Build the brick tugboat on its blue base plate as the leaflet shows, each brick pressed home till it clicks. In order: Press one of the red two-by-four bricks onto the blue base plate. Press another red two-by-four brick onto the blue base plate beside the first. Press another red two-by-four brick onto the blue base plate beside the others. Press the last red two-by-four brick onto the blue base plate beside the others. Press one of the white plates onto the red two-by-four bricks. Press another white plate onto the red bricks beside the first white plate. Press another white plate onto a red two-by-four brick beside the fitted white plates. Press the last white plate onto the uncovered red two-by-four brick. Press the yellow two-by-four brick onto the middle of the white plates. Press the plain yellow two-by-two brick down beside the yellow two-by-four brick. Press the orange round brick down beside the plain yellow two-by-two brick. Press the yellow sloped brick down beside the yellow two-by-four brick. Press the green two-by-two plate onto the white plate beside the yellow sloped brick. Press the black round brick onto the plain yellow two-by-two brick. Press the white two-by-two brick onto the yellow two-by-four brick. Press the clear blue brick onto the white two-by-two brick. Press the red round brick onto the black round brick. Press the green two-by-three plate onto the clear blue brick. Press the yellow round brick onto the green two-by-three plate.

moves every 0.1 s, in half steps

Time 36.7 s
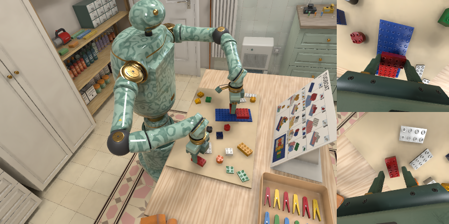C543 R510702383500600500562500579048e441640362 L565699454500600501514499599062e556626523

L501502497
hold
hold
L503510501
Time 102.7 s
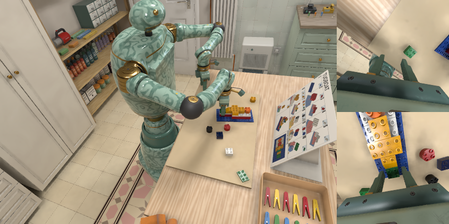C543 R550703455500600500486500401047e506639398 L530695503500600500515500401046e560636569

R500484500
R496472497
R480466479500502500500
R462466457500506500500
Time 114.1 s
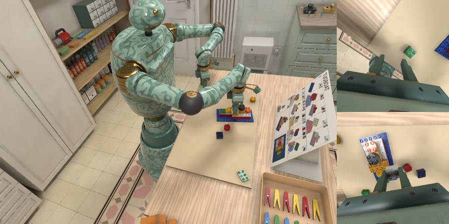C543 R563689444500600499487499401030e506631396 L531695503500600500515500401046e559636569

R522492572502502499500e533504555
R513502547
R507504521
R501502506
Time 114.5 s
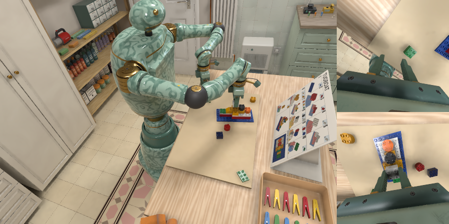C543 R566690453500600500486500401030e511632405 L531695503500600500515500401046e559636569

hold
hold
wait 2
R499498498
hold
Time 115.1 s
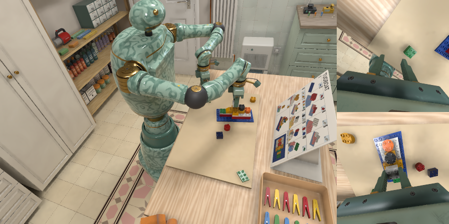C543 R566690453500600500486500401030e511632405 L531695503500600500515500401046e559636569

hold
R499500498
hold
hold
R498506501
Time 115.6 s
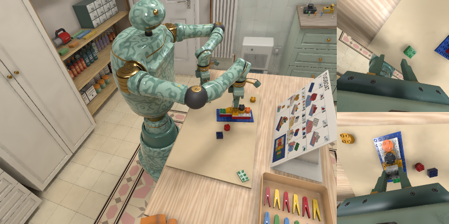C543 R566690452500600500486500401030e511632405 L531695503500600500515500401046e559636569

R498514501498500501500
R498520501
R500524500
R502520499
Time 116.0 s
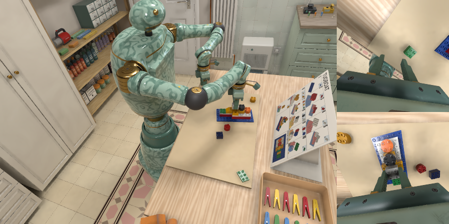C543 R566694452499600500486499401030e511634405 L531695503500600500515500401046e559636569

R502512499
hold
R498502501
R497502499
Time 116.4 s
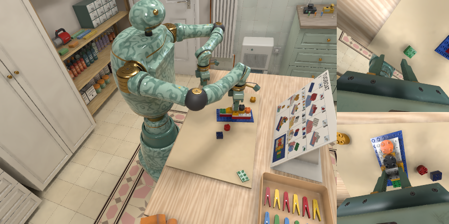C543 R566696452500600499486499401030e511635406 L531695503500600500515500401046e559636569

hold
R497506499
R499512498
R499522498
R499528498
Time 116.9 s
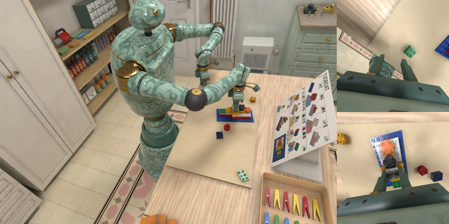C543 R566697452500600500486500401030e511636406 L530695503500600500515500401046e559636569

R499526498
hold
hold
R499514498
R500502500501500502516
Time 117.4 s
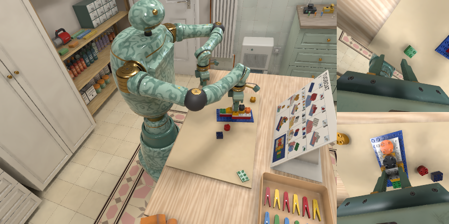C543 R566697452500600500486500401030e511636406 L530695503500600500515500401046e559636569

R500500500
R500498500500500500500
hold
R498496501
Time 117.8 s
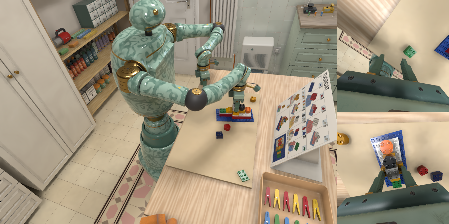C543 R566697452500600500486500401046e511636406 L531695503500600500515500401046e559636569

R498486501
R495472496
R483460480500498500500
R467460459
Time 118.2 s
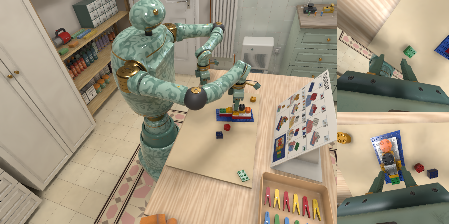C543 R565692451500600500486500401046e510632403 L531695503500600500515500401046e559636569

R452484439500496500500
R442512424500496500500
R438528420500496500500
R437534422500494500500
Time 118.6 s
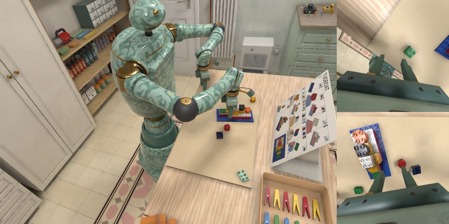C543 R553692435501600500489500401046e499633387 L531695503500600500515500401046e559636569

R438538424499494503500
R441538427499496503500
R457534443500496500500
R472530463
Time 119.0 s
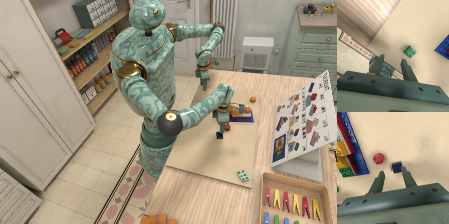C543 R541700420501600500493500400046e484637375 L530695503500600500515500401046e559636569

R487518484
hold
hold
hold
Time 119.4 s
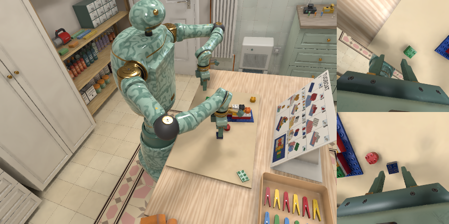C543 R540702418500600500494500400046e482639374 L531695503500600500515500401046e559636569

R500512500
R500524500
R498528501
R500526500
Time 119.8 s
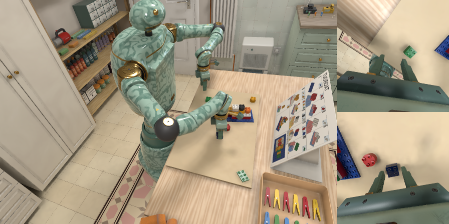C543 R540707418500600500494500400046e482641374 L531695503500600500515500401046e559636569

R500518500
R498508501
hold
hold
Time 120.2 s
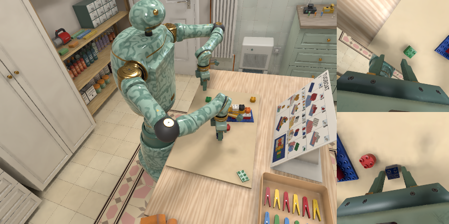C543 R540709418500600500494500400046e482643375 L531695503500600500515500401046e559636569

R500498500500498500460
R500498500500498500460
R500498500500500500463
hold
R501496502
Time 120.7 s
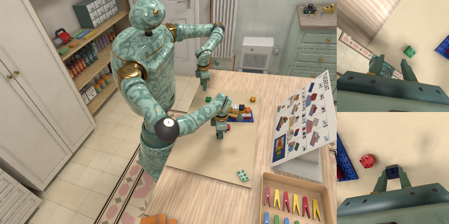C543 R540709417500600500494500400030e482642375 L531695503500600500515500401046e559636569

R504478507
R508456516500502500500
R525446534500504500500
R540446551500504500500
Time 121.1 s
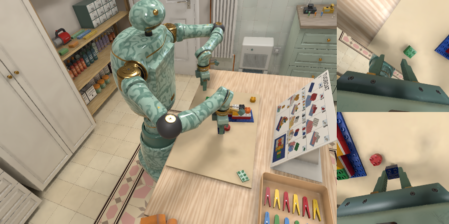C543 R543701422500600500493500400030e486638376 L530695503500600500515500401046e559636569

R549450564500504500500
R552456570500504500500e565480556
R553460572500504500500
R554462573500504500500
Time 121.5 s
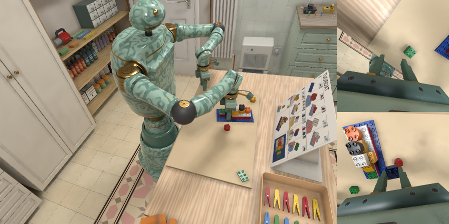C543 R554691436499600500490500401030e500633388 L531695503500600500515500401046e559636569

R553468572502504499500
R549478567501504497500
R538498550501504497500
R523512531
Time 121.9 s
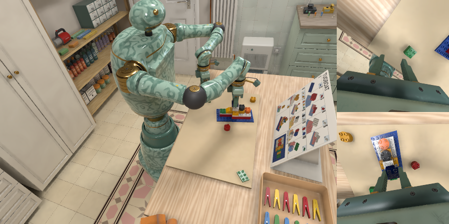C543 R565687451500600500486500401030e510630403 L531695503500600500515500401046e559636569

R509512513
hold
R500500500500500500500
hold
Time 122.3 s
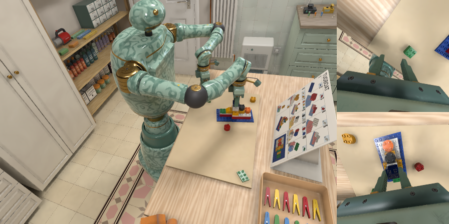C543 R566689452500600500486500401030e511631405 L531695503500600500515500401046e559636569

hold
R498504501
R497510499499500503500
R497510499
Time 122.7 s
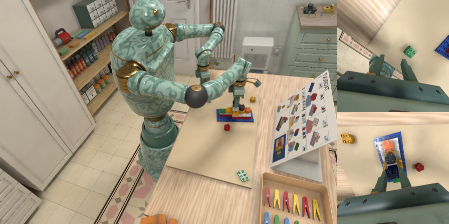C543 R566690452499600500486500401030e511631405 L531695503500600500515500401046e559636569

R498506501
hold
R499502498
R500502500
hold
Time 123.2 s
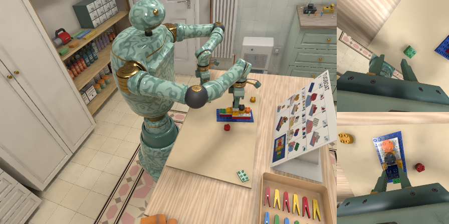C543 R566691452499600500486500401030e512632406 L531695503500600500515500401046e559636569

R500506500
R500512500
R500520500
R500528500
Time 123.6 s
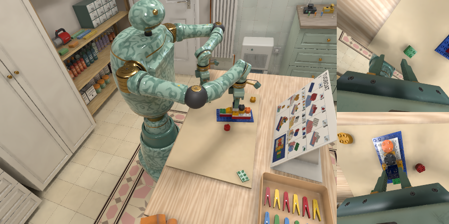C543 R566692452499600500486500401030e512632406 L530695503500600500515500401046e559636569

R500526500
hold
hold
R500512500
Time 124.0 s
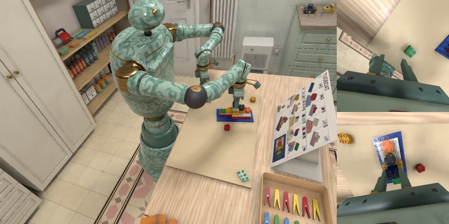C543 R566692452500600500486500401030e511633406 L530695503500600500515500401046e559636569

R500502500500502500516
R500500500
R500498500500500500500
hold
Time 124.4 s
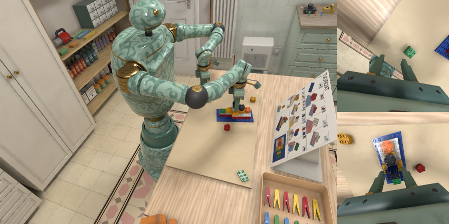C543 R566692452499600500486500401046e512632406 L531695503500600500515500401046e560636569

R498496501 L499500498
R498486501 L504500482
R497472495500502500500 L510500463
R496462471500510500500 L515500442e506508447
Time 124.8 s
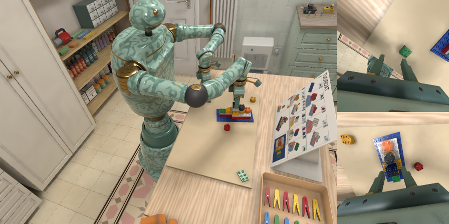C543 R566687451499600500484500401046e511630405 L532695498500600500515500401046e560636565

R492462446500518500500 L520502426e505510432
R490482420500526500500 L524502416e503506424
R486506404500534500500 L524500413e500502421
R486518399500536500500 L524500413e494506424
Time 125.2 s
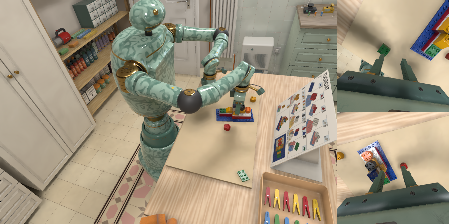C543 R564685433500600500463500407046e505627394 L538696479499600501515501401046e561637549

R485520397500536500500 L524502413
R485520397500536500500 L524502413
R487520396500536500500 L526502412
R487520396500536500500 L526500412
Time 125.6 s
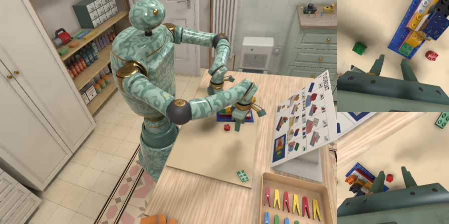C543 R561690410500600500439500421046e495629383 L544696460499600501515501401046e558638532

R486520399498536501500 L524500413
R486518399498538501500 L524502413
R486518399499536498500 L525506415
R485520397499536498500 L525510415
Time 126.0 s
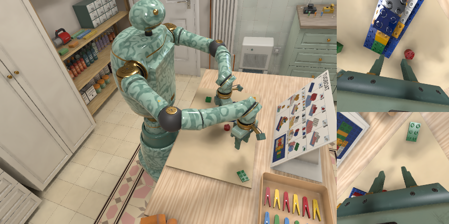C543 R558695387500600500419500441046e487631376 L549697441499600501515501401046e551639515

R485520397500536500500 L522514421
R487520401500536500500 L516520444
R487522405499534498500 L510522468
R490522429499526498500 L505514488
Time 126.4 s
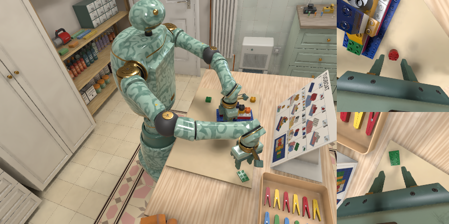C543 R555700365500600501406500465046e484633374 L552702430499600500515500401046e540641501

R495522455498518501500
R499514480498510501500
R500504496
hold
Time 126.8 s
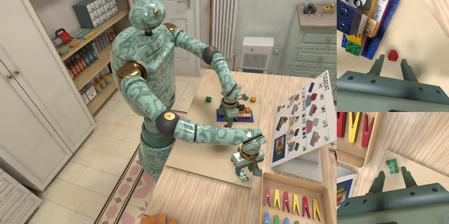C543 R554702361499600500404500471046e485635375 L553702430500600500515500401046e540641501

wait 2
L500500500
hold
R499498503
hold
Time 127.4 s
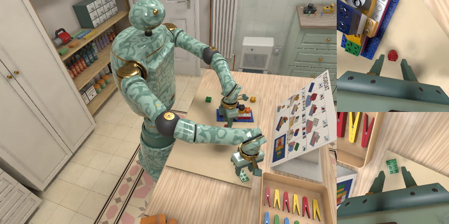C543 R554702361500600500404500471046e484635375 L553702430500600500515500401046e540641501

hold
hold
L500510500502498499500
L503522501502496499500
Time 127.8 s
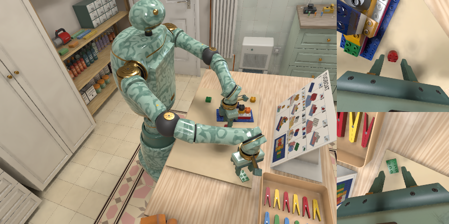C543 R554702361500600500404500471046e484635375 L553704430500600501516501401046e540642500

L501528502
L498526501
L498518501
L500508500
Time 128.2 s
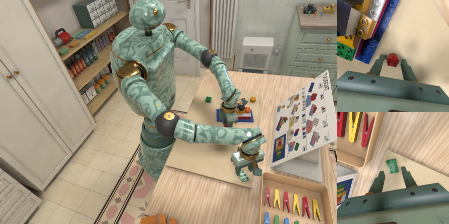C543 R554702361500600500404500471046e484635375 L553709430500600501517501401046e538645500

hold
hold
L498498501500500500460
L498498501500500500460
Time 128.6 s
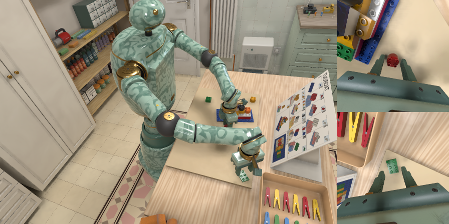C543 R554702361500600500404500471046e484635375 L553709430500600501517501401031e538645499

L500498500499500498460
L500500500499500498490
L501496502500500500490
L503472505500502500490
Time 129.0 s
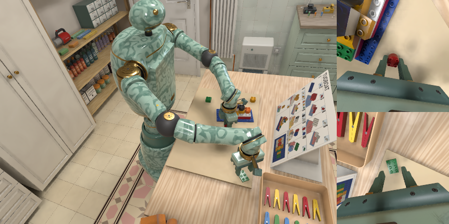C543 R554702361500600500404500471046e484635375 L553708430500600500517500401029e538645500

L511446512500506500500
L525428526500514500500
L538418539501518502500
L549418547501520502500
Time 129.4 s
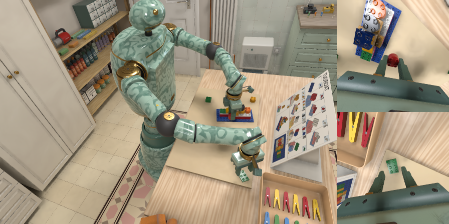C543 R555702361500600500404500471046e484635375 L560691436500600500506500400029e545638506

L555424553500522500500
L562446558502522499500
L563470560503520501500
L549498547501514502500
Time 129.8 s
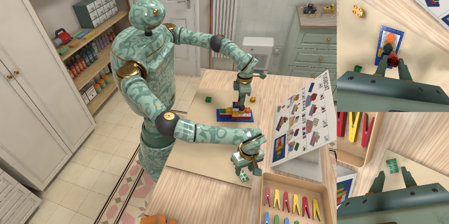C543 R554702361500600500404500471046e484635375 L572681447500600500491500400029e553633516

L532518531500510500500
L515518515
hold
hold
hold
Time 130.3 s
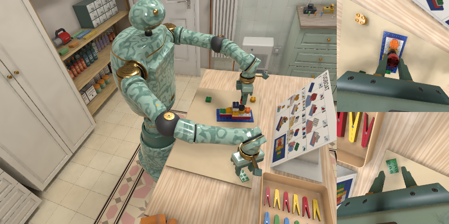C543 R554702361500600500404500471046e484635375 L576684451500600500487500401029e554635520

L501498502
L501500502
L497504504
L496510505
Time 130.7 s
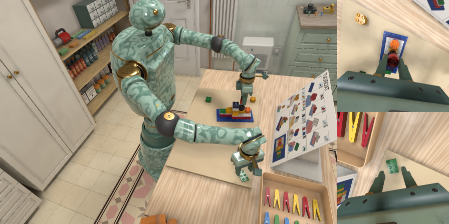C543 R554702361500600500404500471046e484635375 L576685452500600500487500401029e554635520

L497518504499500498500
L498524501
L497520499
L496510500
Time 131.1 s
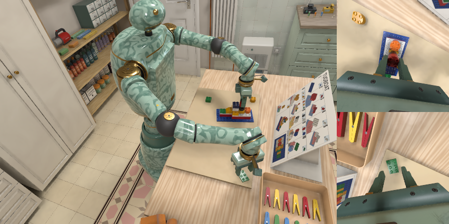C543 R555702361500600500404500471046e484635375 L576690452501600500487500401029e554638521

L496504502
L500502500
L500502500
hold
L501504502
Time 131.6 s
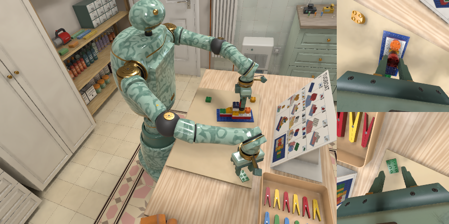C543 R554702361500600500404500471046e484635375 L575690452501600500487500401029e554639521

L500510500
L500520500
L500528500
L500524500
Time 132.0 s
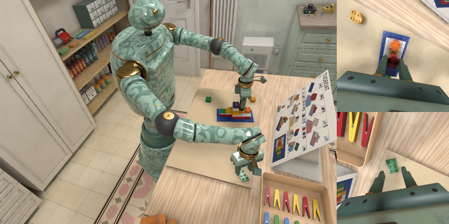C543 R554702362500600500404500471046e484635375 L575691452501600500487500401029e554639520

hold
L501524502501500502500
hold
hold
R504520498 L501512502
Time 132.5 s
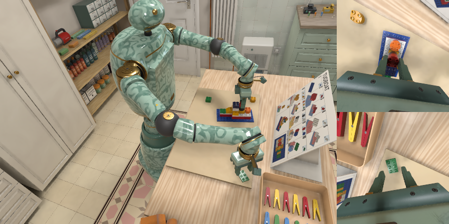C543 R554702362500600500404500471046e484635375 L575691452501600500487500401029e554639520

R504538498 L500500500
R502538499 L500498500
R500526500
R498516501
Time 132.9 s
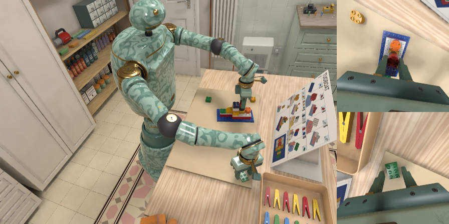C543 R555710361499600500404499471046e486639376 L576691452501600500487500401029e554639520

hold
R498502501
R498500501499500498460 L498498501500500500516
R498498501499500498460
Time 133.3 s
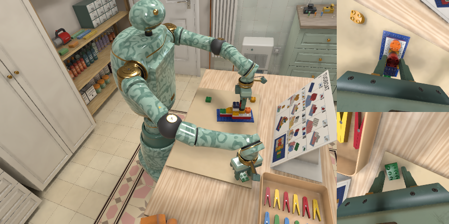C543 R555711361500600500404500471038e485640376 L575691452501600500487500401045e554639520

R500498500500500500463
R500500500
R499496503 L501496502
R498476510500496500500 L500484500
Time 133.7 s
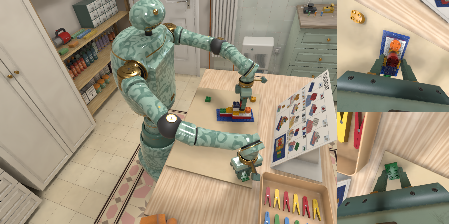C543 R555711361500600500404500471031e485639376 L576691452501600500487500401045e554639520

R500456522500490500500 L500472504
R504452550500480500500 L512466528500504500500
R507456578500470500500 L530468554500510500503e523480549
R511464594500466500500 L546486575500514500500
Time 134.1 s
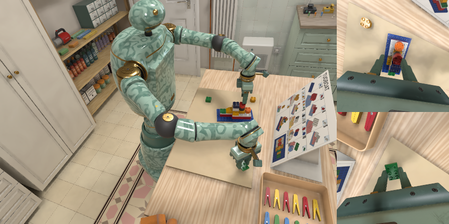C543 R555701372501600499410500457031e484635374 L579684458501600500483500401048e557635526

R511474598501466502500 L552508588500516500500
R510476601501466502500 L554516591500518500500
R509476599500468500500 L553518589501518502500
R509476599500466500500 L553518589500516500500
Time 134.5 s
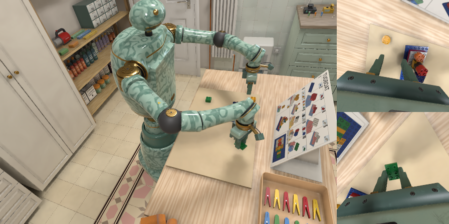C543 R558696394500600499424500435031e488633377 L591687477500600500470500405048e560638542

R510478596501466502500 L549520585500516500500
R510478596503466501500 L537522566500512500500
R508476597502466499500 L525524543502508499500
R510476596500468500500 L510514520
